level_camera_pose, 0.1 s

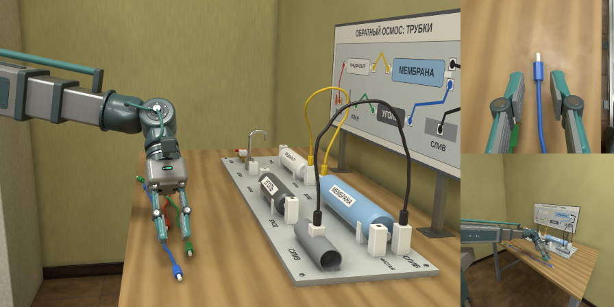R -94 304 721, 19 73 -65, -96 0 -28, 27. Base. Camera 1209, 0 22 97, 100 -1 0
R477576430519573435404500472027 B500500500

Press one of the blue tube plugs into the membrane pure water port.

R477581427519573434404500472027
